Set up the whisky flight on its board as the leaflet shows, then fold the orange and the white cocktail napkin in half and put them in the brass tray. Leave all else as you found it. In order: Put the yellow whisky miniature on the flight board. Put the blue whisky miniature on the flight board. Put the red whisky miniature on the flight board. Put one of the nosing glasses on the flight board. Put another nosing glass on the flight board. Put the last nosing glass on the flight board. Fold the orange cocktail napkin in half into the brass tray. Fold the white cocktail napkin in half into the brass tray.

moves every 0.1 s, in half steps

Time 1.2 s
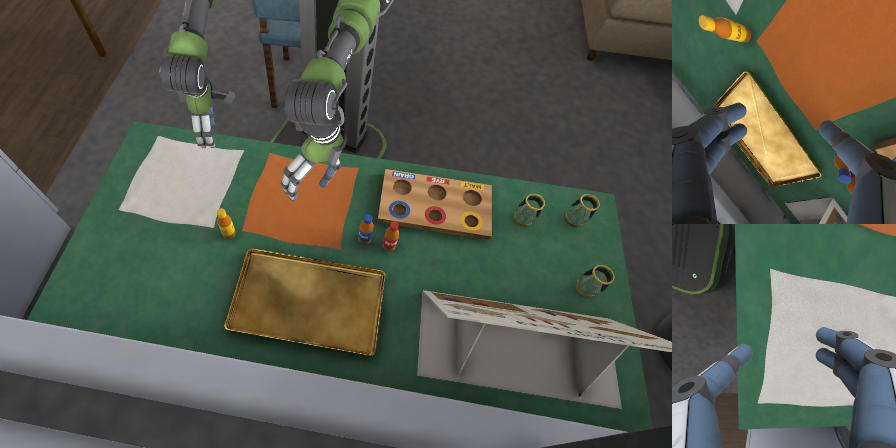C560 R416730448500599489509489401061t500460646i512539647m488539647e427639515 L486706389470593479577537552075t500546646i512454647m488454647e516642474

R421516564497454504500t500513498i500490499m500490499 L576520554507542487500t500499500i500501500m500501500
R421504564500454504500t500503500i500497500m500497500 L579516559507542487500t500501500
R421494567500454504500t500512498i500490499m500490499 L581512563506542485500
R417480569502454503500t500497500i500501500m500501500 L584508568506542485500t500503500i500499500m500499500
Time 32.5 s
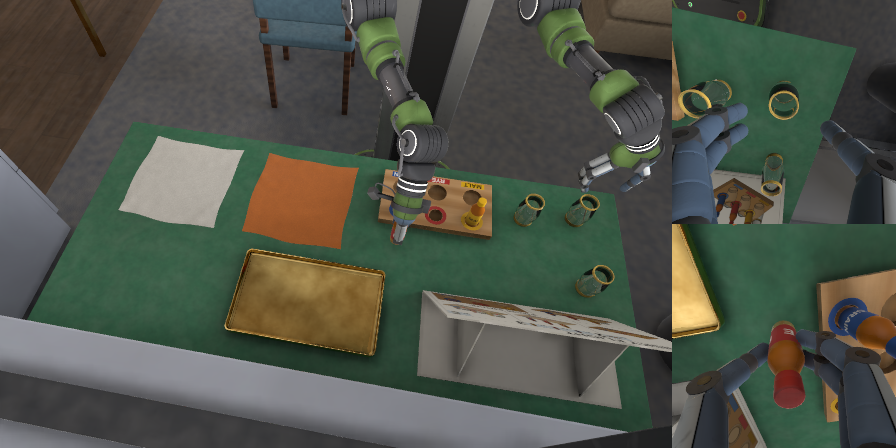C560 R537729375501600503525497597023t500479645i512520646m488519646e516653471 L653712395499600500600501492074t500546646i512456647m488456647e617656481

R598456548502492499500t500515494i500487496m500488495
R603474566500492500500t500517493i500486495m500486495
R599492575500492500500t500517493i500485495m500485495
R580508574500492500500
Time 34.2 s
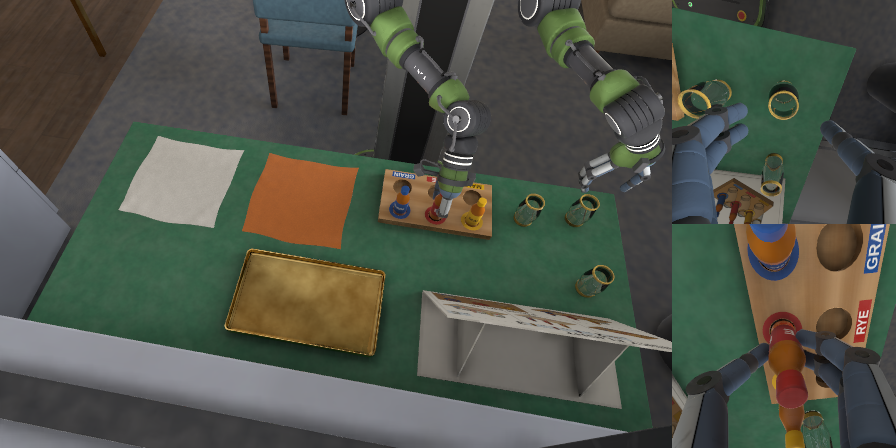C560 R563731394501600504518496598022t500480644i512520646m488519646e519655479 L653712395499600500600501492074t500546646i512456647m488456647e617656481

R498512501
R499510503
R499510503
R499512503
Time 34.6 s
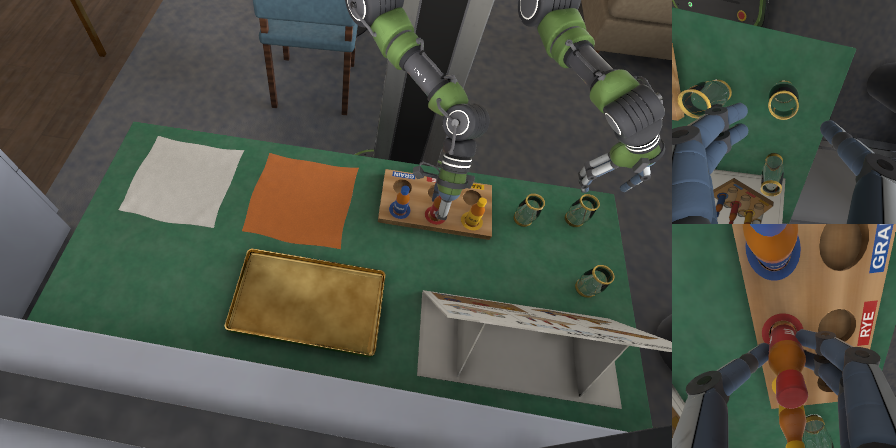C560 R563733394501600504518496598022t500480644i512520646m488519646e520655478 L653712395499600500600501492074t500546646i512456647m488456647e617656481

R498510501
R498506501
hold
R499498503
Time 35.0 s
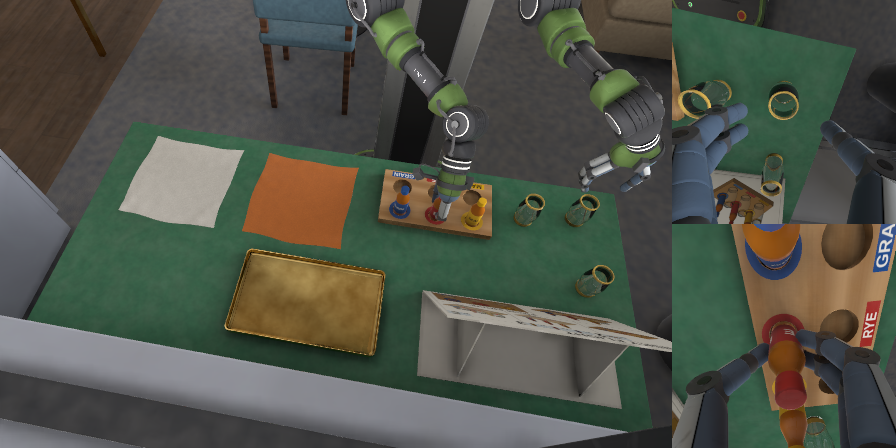C560 R563734393501600504518496598022t500480644i512520646m488519646e520654478 L653712395499600500600501492074t500546646i512456647m488456647e617656481

hold
hold
hold
hold
hold
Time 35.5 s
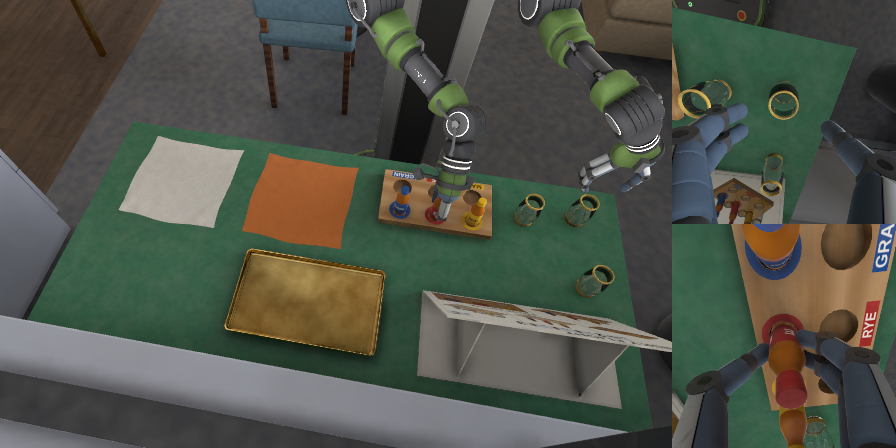C560 R563734393501600504518496598022t500480644i512520646m488519646e520655478 L653712395499600500600501492074t500546646i512456647m488456647e617656481

Rt500514495i500487495m500487495
Rt500506498i500494498m500494498
R499496503t500499500i500501500m500501500
R497492504t500498500i500502500m500502500
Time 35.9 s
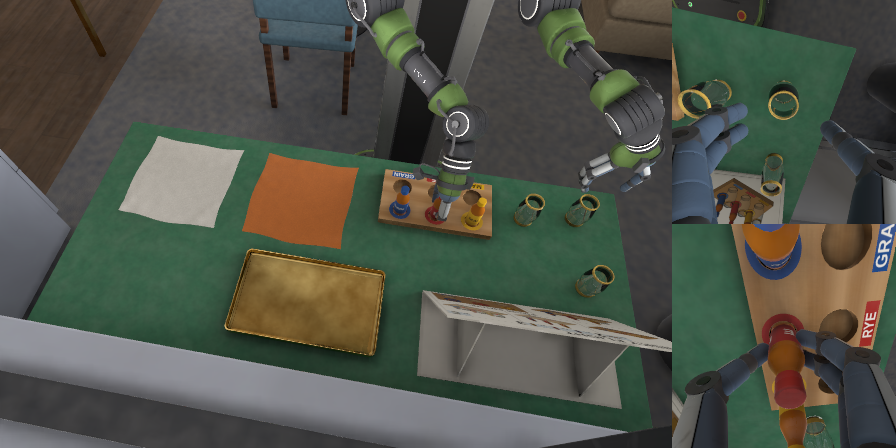C560 R563734393501600504518496598024t500478644i512520646m488519646e520655478 L653712395499600500600501492074t500546646i512456647m488456647e617656481

R497476504t500498500i500503500m500503500
R498458501t500497500i500504500m500504500
R498434501t500489500i500510500m500513500
R493418504t500490501i500510500m500511500
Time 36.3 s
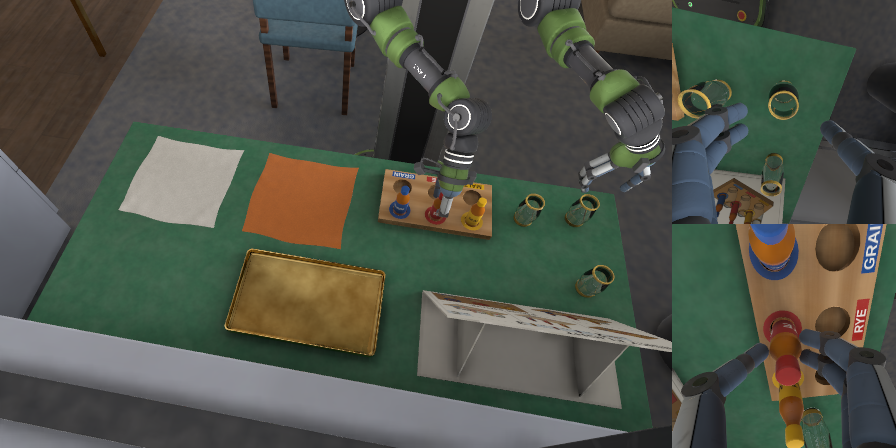C560 R563728394501600504518496598034t500474645i512525646m488525647e519655480 L653712395499600500600501492074t500546646i512456647m488456647e617656481

R477404508500502500500
R454400516498506501500
R425416533498510501500
R403438547498514501500t500499500
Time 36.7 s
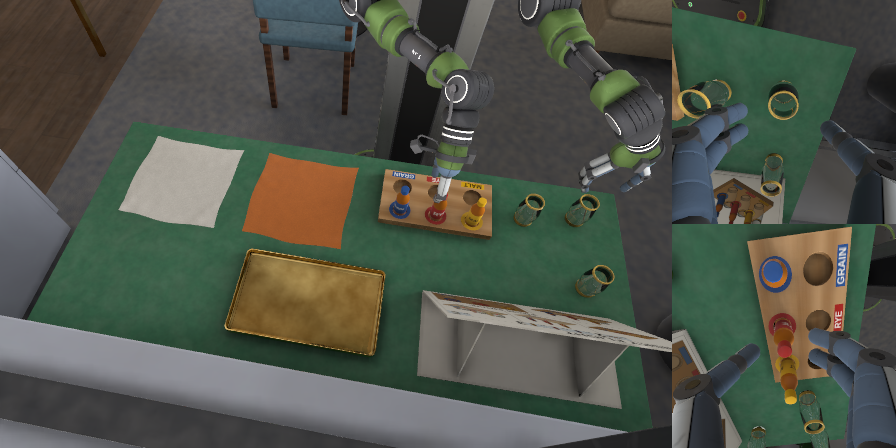C560 R559713395501600503520497598049t500467645i512533646m488533647e515656485 L653712395499600500600501492074t500546646i512456647m488456647e617656481

R387466565500516500500
R384486576500516500500
R384500583498516501500
R386506582498516501500
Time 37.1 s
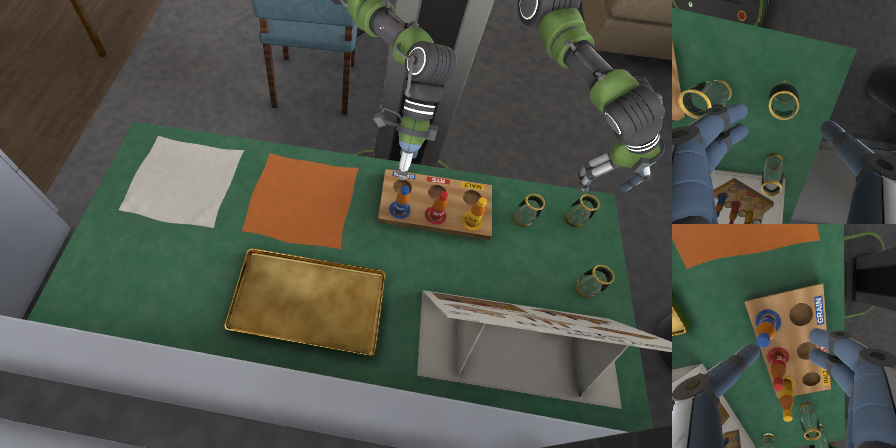C560 R537708408502600502530497595050t500466645i512533646m488533647e506656502 L653712395499600500600501492074t500546646i512456647m488456647e617656481

R387508581499516503500
R388510583499516503500
R389512585499516503500
R389514585498516501500
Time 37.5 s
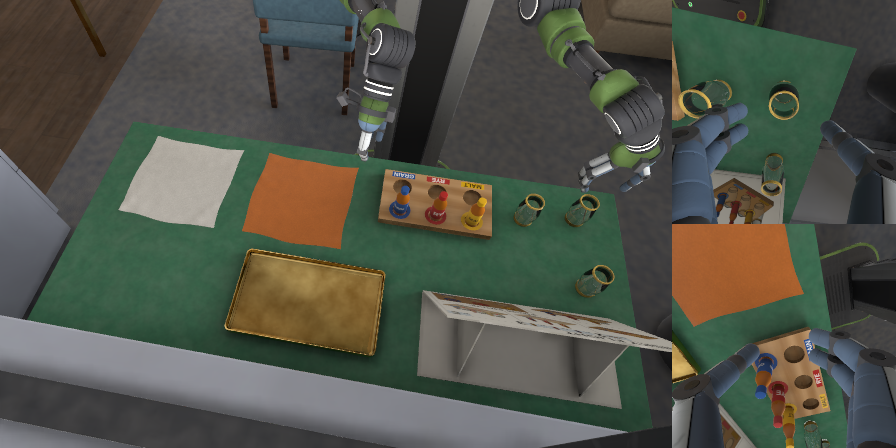C560 R517709422501600501539498592050t500466645i512533646m488533647e503652521 L653712395499600500600501492074t500546646i512456647m488456647e617656481

R394512580498516501500
R404512574498514501500
R425508558499512503500
R447506541499508503500
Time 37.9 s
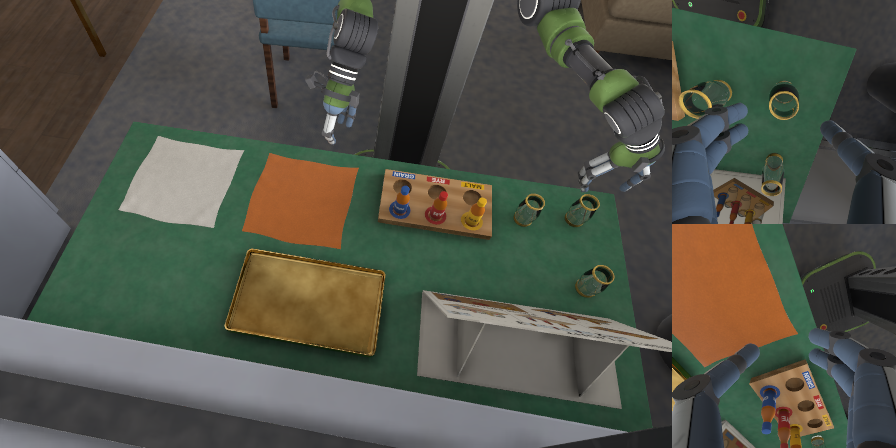C560 R502711434502600501546499589050t500466645i512533646m488533647e511647536 L653712395499600500600501492074t500546646i512456647m488456647e617656481

R471502521
R487502510
hold
hold
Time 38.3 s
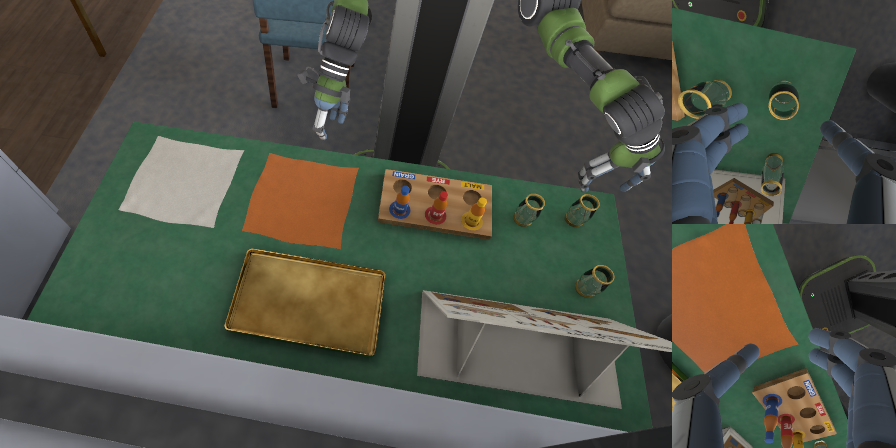C560 R497712437501600500549499587050t500466645i512533646m488533647e515645538 L653712395499600500600501492074t500546646i512456647m488456647e617656481

hold
hold
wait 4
L500518500
R501500502 L501540497
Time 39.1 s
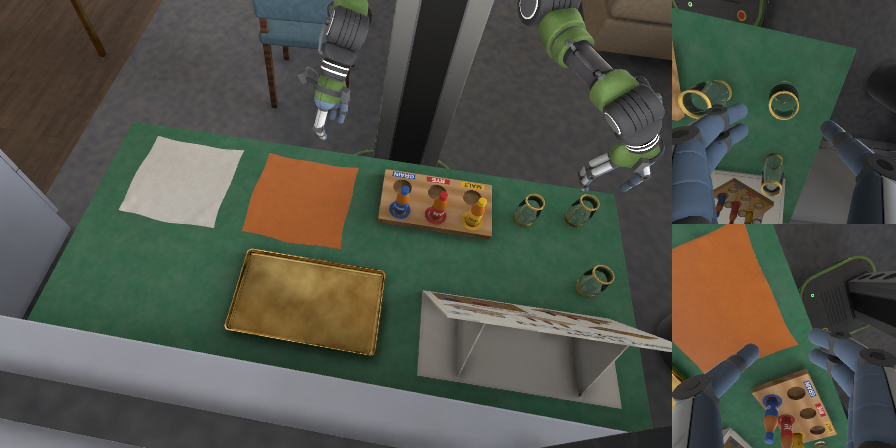C560 R497712437501600500549499587050t500466645i512533646m488533647e515645538 L653712395499600500600501492074t500546646i512456647m488456647e617656481

L502570495
L502590495500502500500
L501598497
L500596500
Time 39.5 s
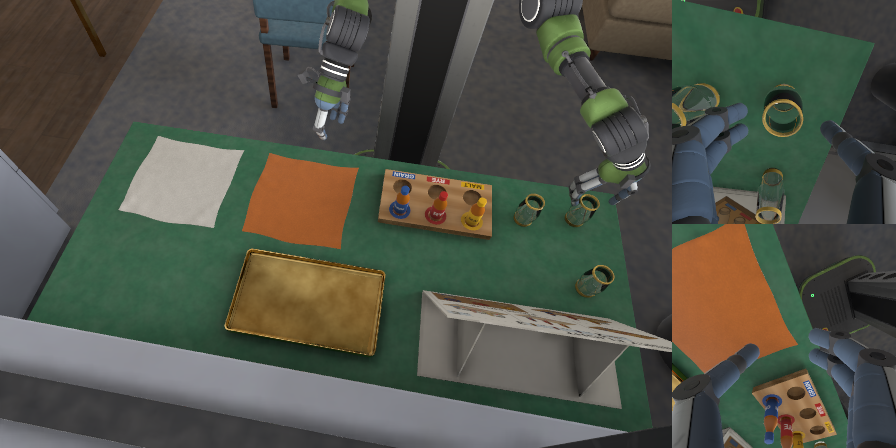C560 R497712437501600500549499587050t500466645i512533646m488533647e514645538 L653726394499600500600501491074t500546646i512456647m488456647e617656479

L500576500
L499556503
L499530503
hold
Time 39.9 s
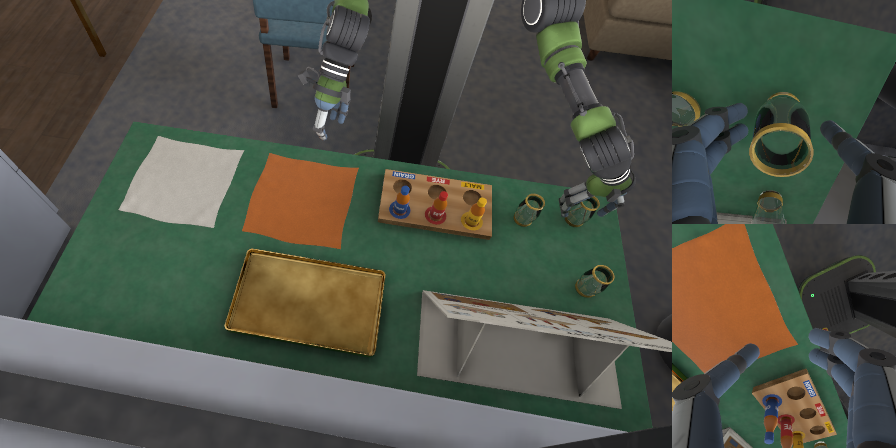C560 R497712437501600500549499587050t500466645i512533646m488533647e514645538 L653738394499600500600501491074t500546646i512456647m488456647e618656476

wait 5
L499498503
hold
hold
hold
Lt500496500i500505500m500505500
hold
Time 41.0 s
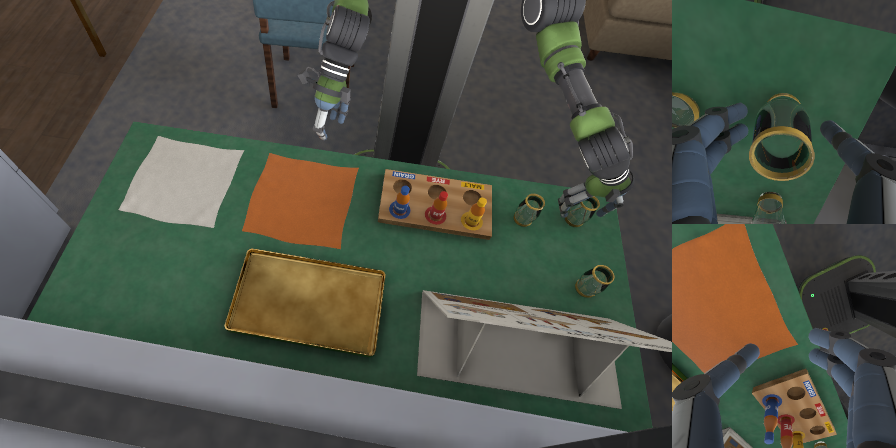C560 R497712437501600500549499587050t500466645i512533646m488533647e514645538 L653738394499600500600501491073t500546646i512456647m488456647e618656476

Lt500496500
Lt500495500i500505500m500505500
Lt500495500i500505500m500505500
Lt500495500i500505500m500505500
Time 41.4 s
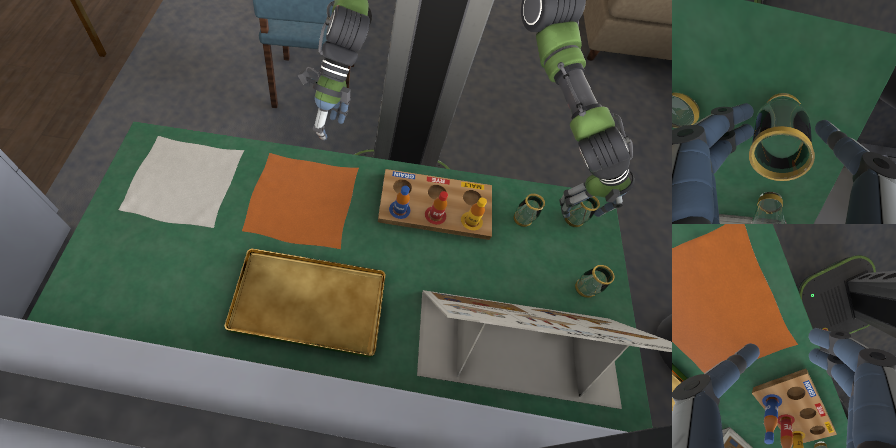C560 R497712437501600500549499587050t500466645i512533646m488533647e514645538 L653738394499600500600501491061t500540646i512462647m488462647e618656476

Lt500495500i500505500m500505500
Lt500495500i500505500m500505500
Lt500495500i500505500m500505500
Lt500495500i500505500m500505500
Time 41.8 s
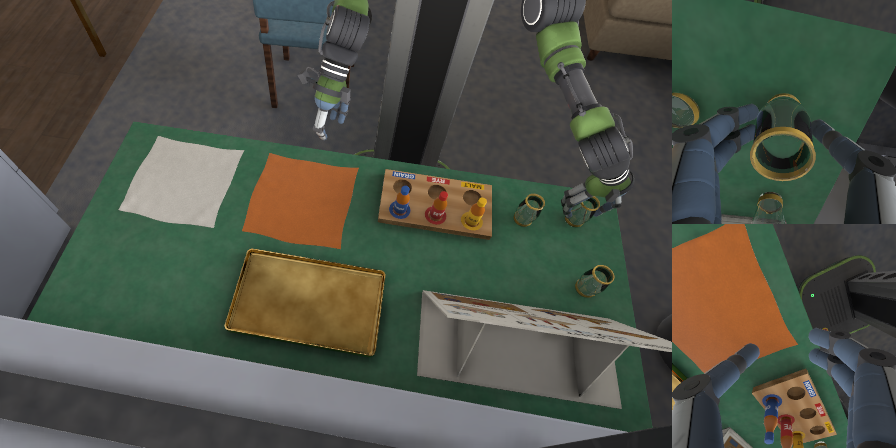C560 R497712437501600500549499587050t500466645i512533646m488533647e514645538 L653738394499600500600501491050t500535646i512467647m488468647e618656476

Lt500499500i500501500m500501500
Lt500493498i500505499m500505499
Lt500487497i500510498m500509498
Lt500482495i500514497m500513497
Lm500513497
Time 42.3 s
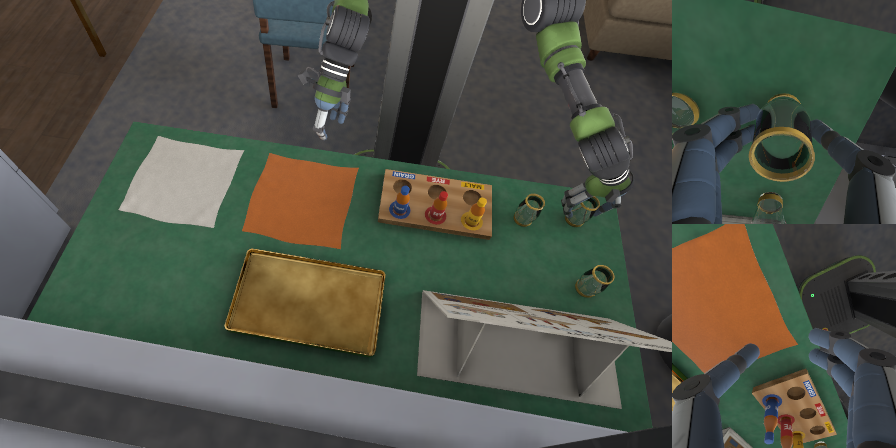C560 R497712437501600500549499587050t500466645i512533646m488533647e514645538 L653738394499600500600501491048t500533645i512468647m488468647e618656476

Lt500483496i500515497m500514497
L500486500
L500468500
L490440506500504500500
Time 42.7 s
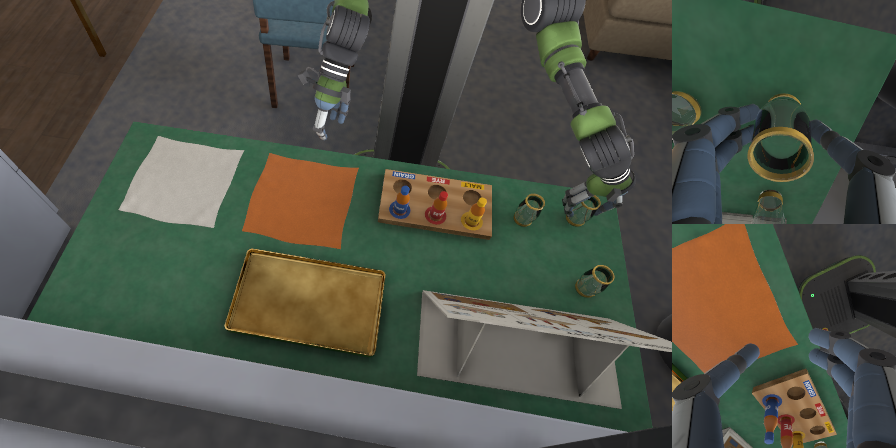C560 R497712437501600500549499587050t500466645i512533646m488533647e514645538 L653736394499600500600501491047t500532645i512468647m488468647e618656477

L472416511500512500500
L448402518500524500500
L426402523500534500500
L410414527500540500500
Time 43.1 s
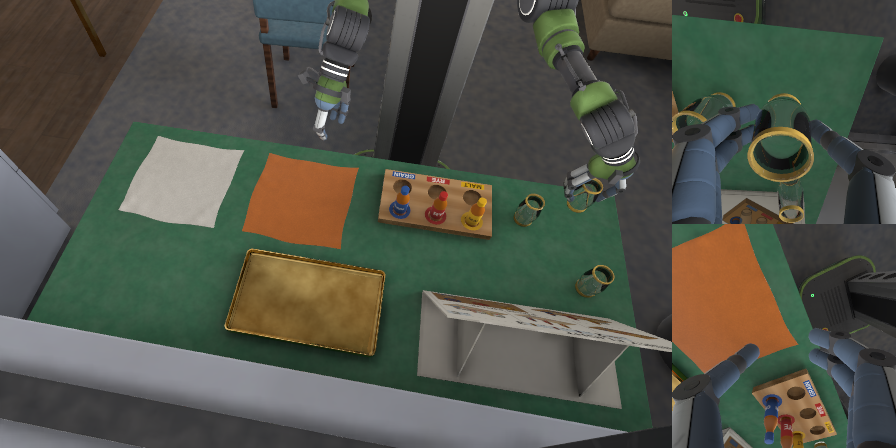C560 R497712437501600500549499587050t500466645i512533646m488533647e514645538 L646721396500600500598500479047t500532645i512468647m488468647e617656485

L402426530501544502500
L397444528501546502500
R500500500 L395460525499546503500
L391480522499546503500
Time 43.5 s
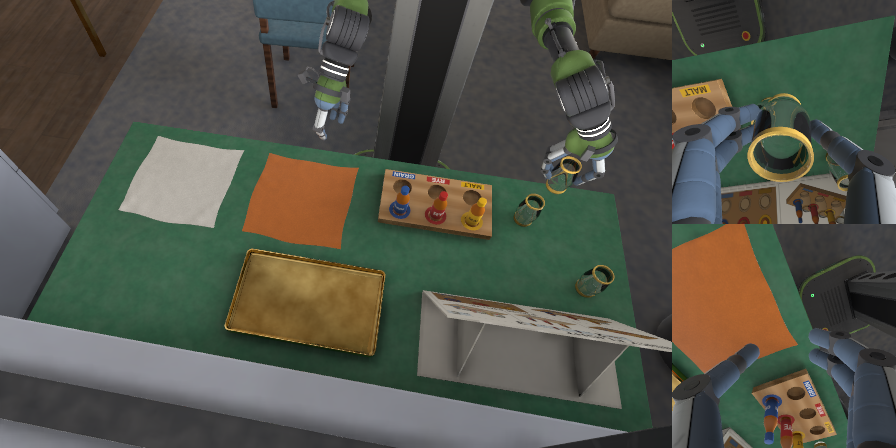C560 R497712437501600500549499587050t500466645i512533646m488533647e514645538 L630711401500600500590500457047t500532645i512468647m488468647e620654495

L389498519501546502500
L386516518501546502500
L385532516501546502500
L385546516499546503500
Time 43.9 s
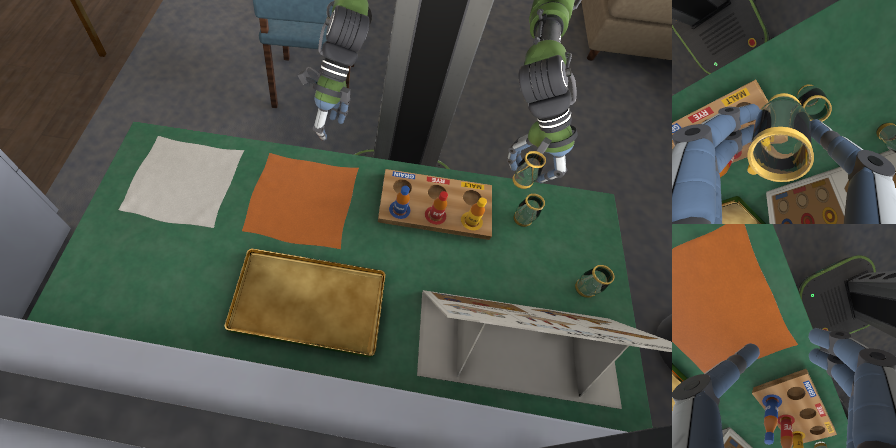C560 R497712437501600500549499587050t500466645i512533646m488533647e514645538 L609711404500600501573500431047t500532645i512468647m488468647e627653497

L388558512499546503500
L401568512499540503500
L424574508501530502500
L453570506501518502500
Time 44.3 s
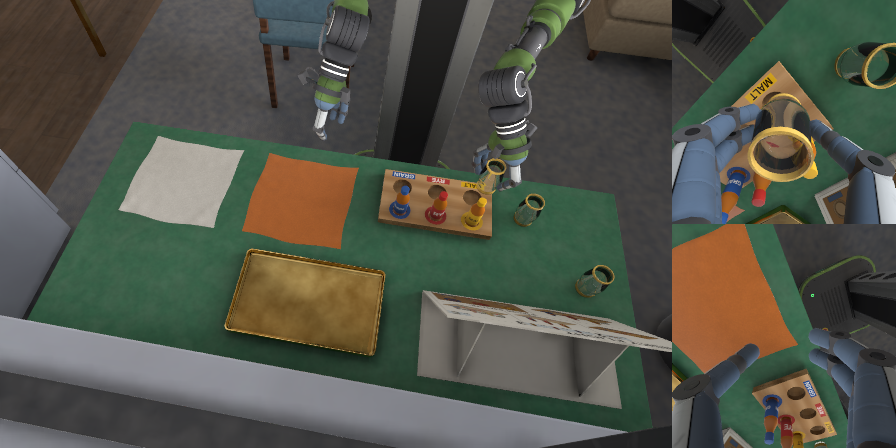C560 R497712437501600500549499587050t500466645i512533646m488533647e514645538 L591722406500600500554500416047t500532645i512468647m488468647e630654492

L476558502501510502500
L492538502
L498518501
L500506500
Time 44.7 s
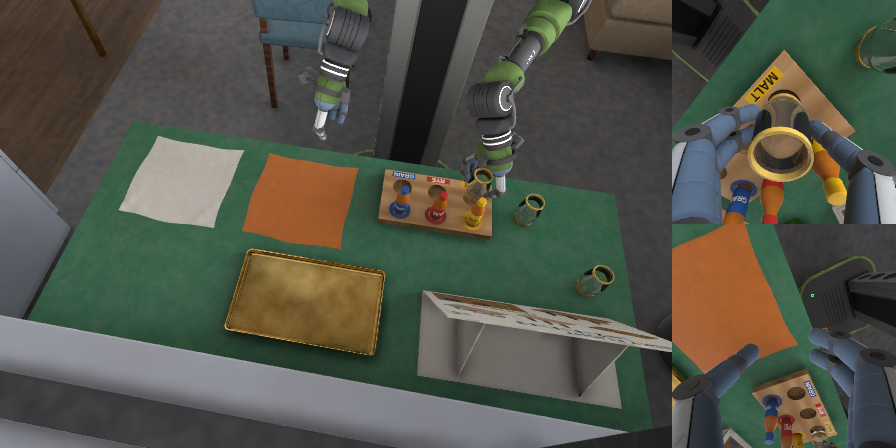C560 R497712437501600500549499587050t500466645i512533646m488533647e514645538 L588730407499600501550501413047t500532645i512468647m488468647e629655490

hold
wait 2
L501500502
L501504502
L501510502
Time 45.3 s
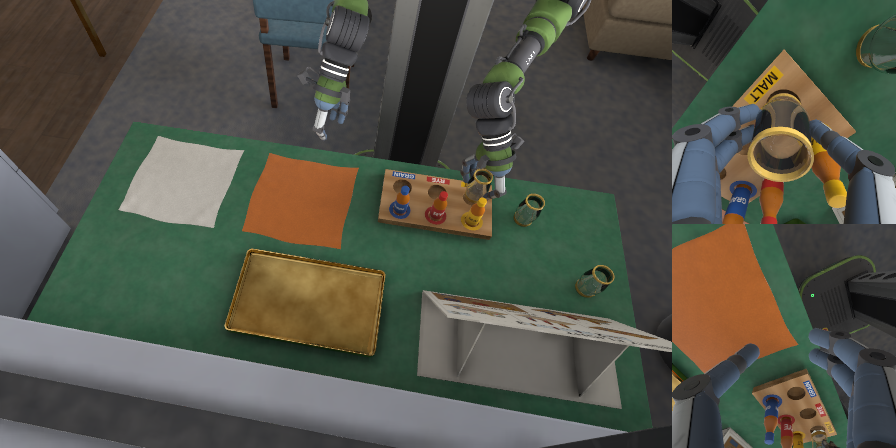C560 R497712437501600500549499587050t500466645i512533646m488533647e514645538 L588730407499600501550501414047t500532645i512468647m488468647e629655490

L501512502
L501512502
L501512502
L500512500
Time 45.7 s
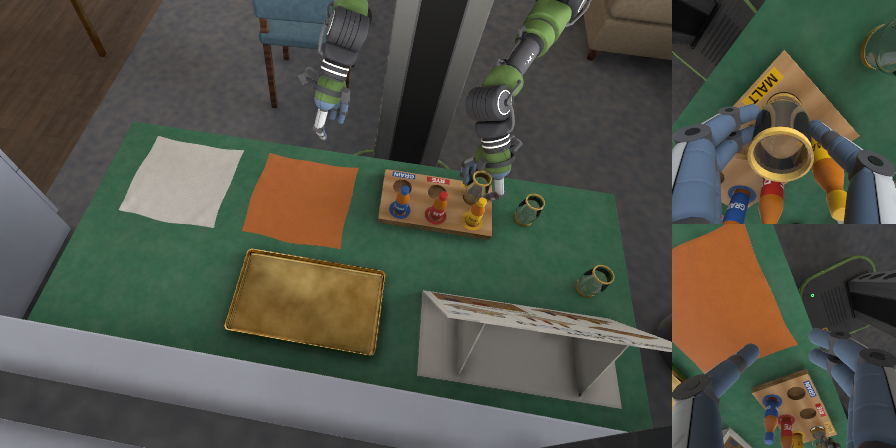C560 R497712437501600500549499587050t500466645i512533646m488533647e514645538 L588733407499600501550501414047t500532645i512468647m488468647e629655489

L500512500
L500512500
L501512502
L501510502
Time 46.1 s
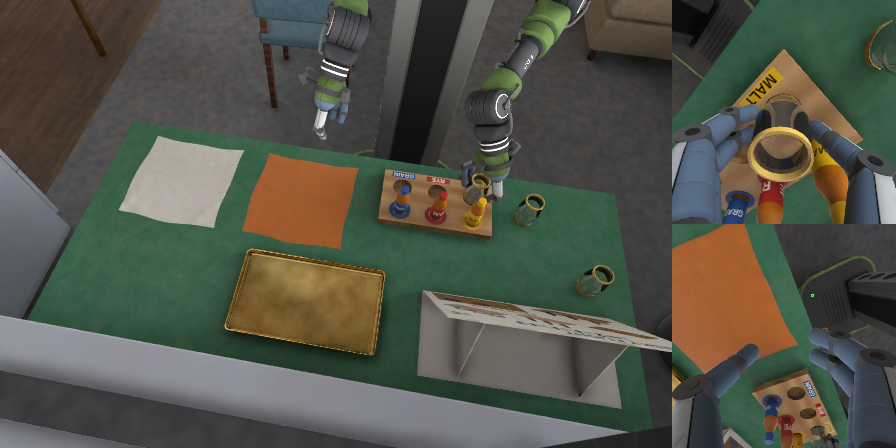C560 R497712437501600500549499587050t500466645i512533646m488533647e514645538 L588735407499600501550501414047t500532645i512468647m488468647e628655489

hold
hold
hold
Lt500492499i500508499m500507499
L501500502t500499500i500500501m500500501
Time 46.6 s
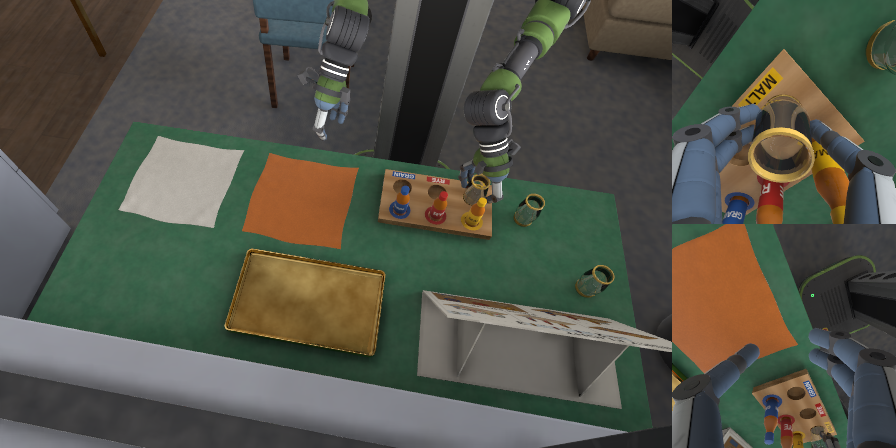C560 R497712437501600500549499587050t500466645i512533646m488533647e514645538 L588736407499600501550501414047t500533645i512468647m488469647e628655488

L501498502t500501500i500498500m500498500
L501496502t500502500i500497500m500497500
L500482500t500503500i500496500m500496500
L498466501t500508500i500492500m500492500
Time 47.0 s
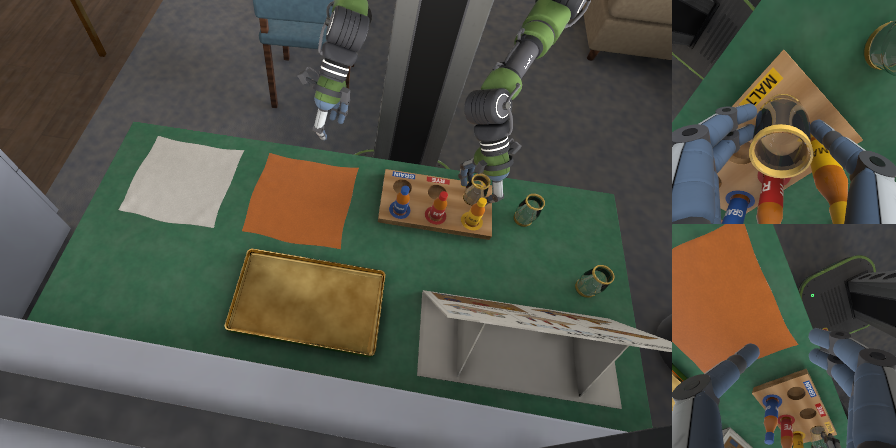C560 R497712437501600500549499587050t500466645i512533646m488533647e514645538 L588734407499600501550501413054t500536645i512464647m488465647e628655489

L499446503t500511500i500490499m500489499
L501434502i500492499
L512426500
L524426498m500498500
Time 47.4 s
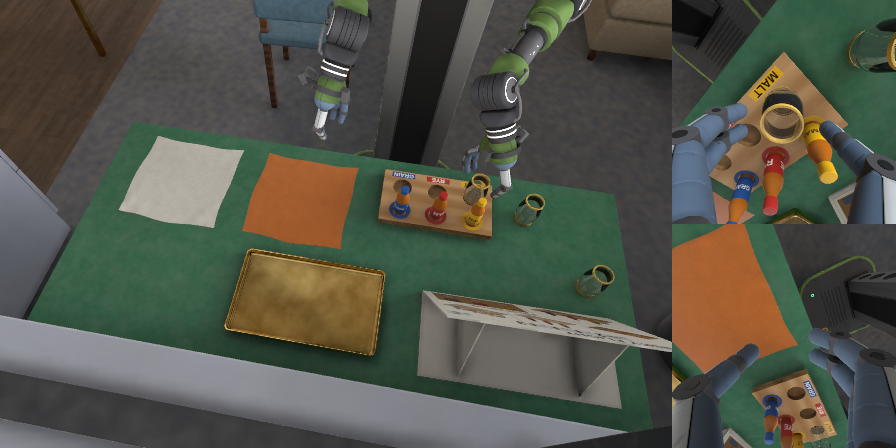C560 R497712437501600500549499587050t500466645i512533646m488533647e514645538 L589724407499600501550501413073t500545645i512456646m488455646e630654491

L549440489
L574458477
L595478465
L606494459
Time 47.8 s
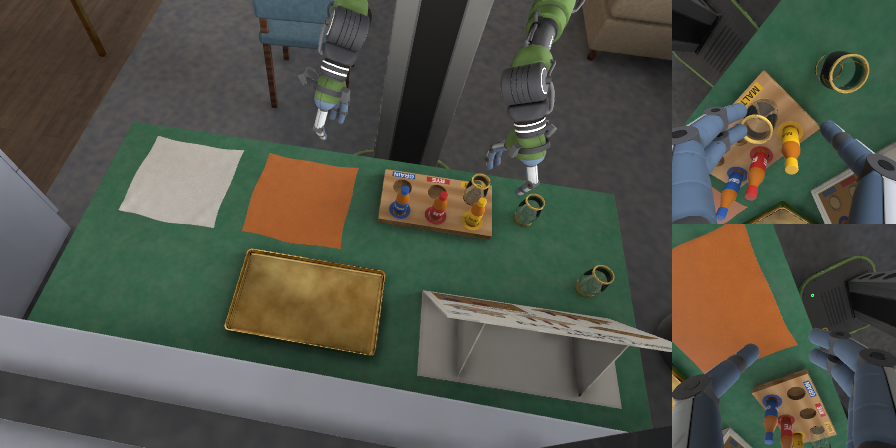C560 R497712437501600500549499587050t500466645i512533646m488533647e514645538 L602716403499600501550502414074t500546645i512455646m488455646e628654496

L603502459
L591506463
L570506470
L550506479
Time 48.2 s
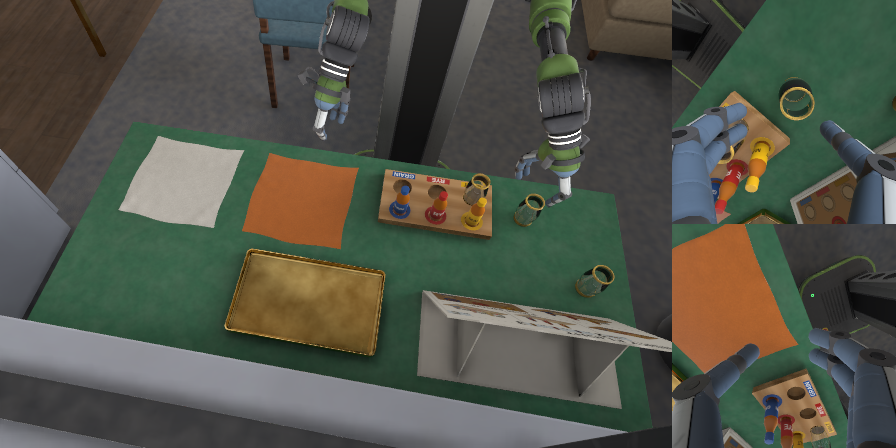C560 R497712437501600500549499587050t500466645i512533646m488533647e514645538 L616717397499600501550502414074t500546645i512455646m488455646e622654496

L528504489
hold
hold
L500500500499500498500
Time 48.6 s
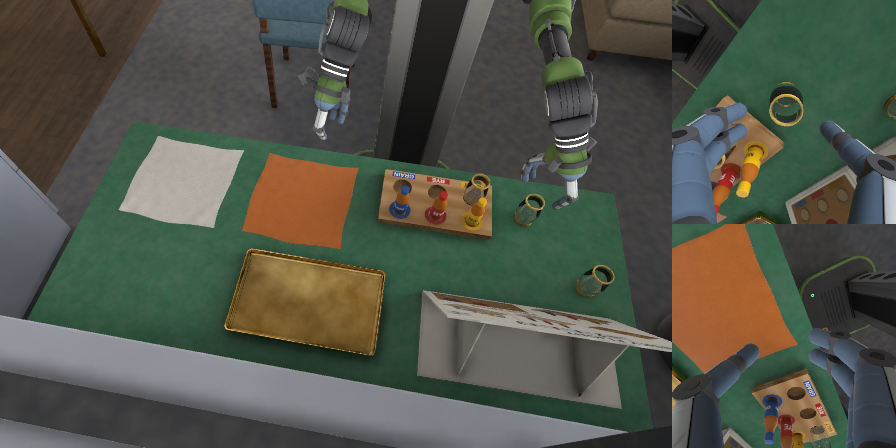C560 R497712437501600500549499587050t500466645i512533646m488533647e514645538 L620717395499600501550501414074t500546645i512455646m488455646e620654495

hold
hold
L501514497
L500530496
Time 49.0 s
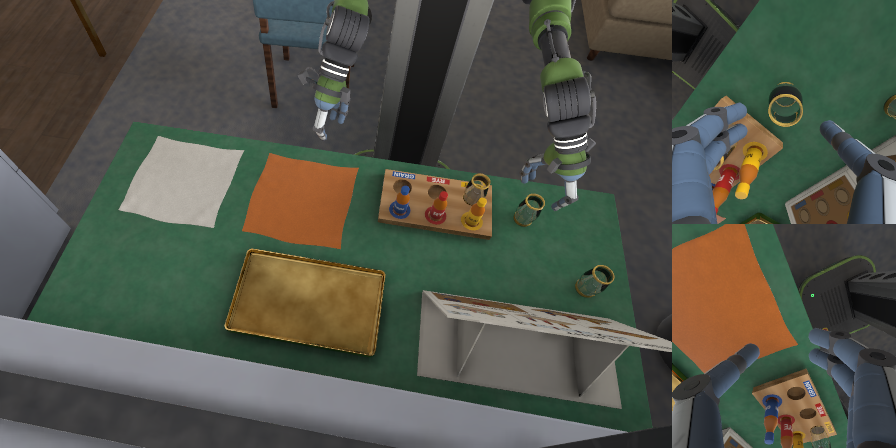C560 R497712437501600500549499587050t500466645i512533646m488533647e514645538 L620718395500600501550501413074t500546645i512455646m488455646e621654495

L500556496
L500572496
L501580497
L502576499
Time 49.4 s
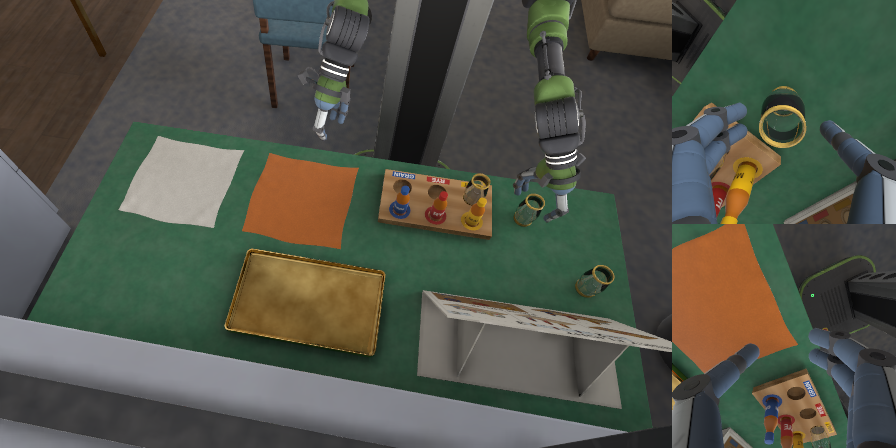C560 R497712437501600500549499587050t500466645i512533646m488533647e514645538 L620731394500600501550501414074t500546645i512455646m488455646e620655492

L500560500
L499544503
L499524503
hold
